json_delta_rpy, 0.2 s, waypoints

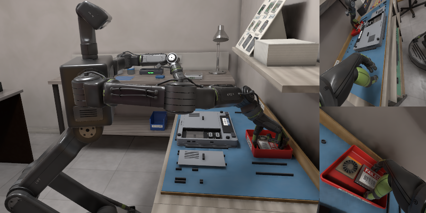R 679 -231 32, 0 -1 -100, 97 -23 1, 78, tips 15 1 125, 23 93 125, 6 94 125, -10 40 65, -21 39 59. L 442 350 81, 0 0 -100, -35 94 0, 14, tips 15 -32 124, 24 -62 125, 6 -61 125, -10 -40 66, -21 -39 60. Base. Camera 205 -1072 485, 8 95 -31, 100 -9 -3

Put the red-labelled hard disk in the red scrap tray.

{"right": {"position": {"x": -0.1, "y": 0.0, "z": -0.1}, "grip": 0.84, "thumb": {"thumb_x": -0.1, "thumb_y": -2.4, "thumb_z": -0.8}, "index": {"index_x": -0.1, "index_y": 1.4, "index_z": -0.2}, "middle": {"middle_x": 0.0, "middle_y": 0.0, "middle_z": -1.0}, "ring": {"ring_x": 0.0, "ring_y": -0.1, "ring_z": 0.7}, "little": {"little_x": 0.1, "little_y": 0.1, "little_z": 0.4}}, "left": {"position": {"x": -0.2, "y": 0.0, "z": 0.0}, "thumb": {"thumb_x": 0.2, "thumb_y": 0.1, "thumb_z": 0.0}, "index": {"index_x": 0.1, "index_y": -0.7, "index_z": -0.3}, "middle": {"middle_x": 0.0, "middle_y": -0.1, "middle_z": 0.0}, "ring": {"ring_x": -0.1, "ring_y": 0.0, "ring_z": 0.1}, "little": {"little_x": 0.4, "little_y": 0.4, "little_z": 0.3}}}
